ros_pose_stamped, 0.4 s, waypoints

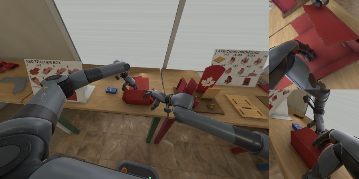R 491 -5 80, 2 44 -90, 73 61 31, 77, tips 17 1 124, 28 93 125, 6 95 124, -13 40 67. L 617 167 29, -13 22 -97, -18 95 24, 70, tips 16 -4 123, 28 -90 125, 6 -91 124, -13 -40 66. Base. Head 11 46. Camera 125 16 564, 69 14 -71, 20 -98 0
right_pose: {position: {x: 0.4911, y: -0.0049, z: 0.0802}, orientation: {x: -0.386, y: -0.895, z: -0.208, w: 0.081}}
right_gripper: {position: 0.0768}
right_thumb: {thumb_x: 0.0172, thumb_y: 0.0005, thumb_z: 0.1237}
right_index: {index_x: 0.0278, index_y: 0.0928, index_z: 0.1249}
right_middle: {middle_x: 0.0056, middle_y: 0.0948, middle_z: 0.1242}
right_ring: {ring_x: -0.0131, ring_y: 0.0402, ring_z: 0.0669}
left_pose: {position: {x: 0.6172, y: 0.1668, z: 0.0289}, orientation: {x: 0.098, y: -0.987, z: -0.117, w: 0.052}}
left_gripper: {position: 0.0703}
left_thumb: {thumb_x: 0.0164, thumb_y: -0.0035, thumb_z: 0.1234}
left_index: {index_x: 0.0275, index_y: -0.0901, index_z: 0.1246}
left_middle: {middle_x: 0.0056, middle_y: -0.0906, middle_z: 0.1244}
left_ring: {ring_x: -0.0131, ring_y: -0.0400, ring_z: 0.0663}
base: {forward: 0.0000, left: 0.0000, turn_left: 0.000}
head: {pan: 0.200, tilt: 0.799}

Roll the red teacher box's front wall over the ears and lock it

right_pose: {position: {x: 0.5057, y: -0.0127, z: 0.0768}, orientation: {x: -0.297, y: -0.933, z: -0.185, w: 0.087}}
right_gripper: {position: 0.0860}
right_thumb: {thumb_x: 0.0171, thumb_y: -0.0038, thumb_z: 0.1237}
right_index: {index_x: 0.0278, index_y: 0.0971, index_z: 0.1249}
right_middle: {middle_x: 0.0056, middle_y: 0.1004, middle_z: 0.1252}
right_ring: {ring_x: -0.0131, ring_y: 0.0402, ring_z: 0.0674}
left_pose: {position: {x: 0.6153, y: 0.1655, z: 0.0175}, orientation: {x: 0.094, y: -0.986, z: -0.125, w: 0.064}}
left_gripper: {position: 0.0815}
left_thumb: {thumb_x: 0.0165, thumb_y: -0.0030, thumb_z: 0.1237}
left_index: {index_x: 0.0277, index_y: -0.0899, index_z: 0.1246}
left_middle: {middle_x: 0.0056, middle_y: -0.1124, middle_z: 0.1236}
left_ring: {ring_x: -0.0132, ring_y: -0.0400, ring_z: 0.0655}
